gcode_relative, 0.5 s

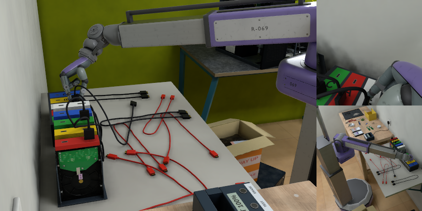R 584 -547 108, 14 49 -86, 96 -28 0, 2, tips 15 31 122, 15 64 122, 7 33 70, -8 29 64, -17 31 56. Base. Camera 992 510 604, -52 -74 -43, -82 57 2

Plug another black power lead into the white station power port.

G91 G1 X0.1 Y2.2 Z-0.8 A-6.3 B2.0 C0.0 S0.0
M100 (thumb) -0.2 -1.0 0.6
M100 (index) -0.6 1.1 0.7
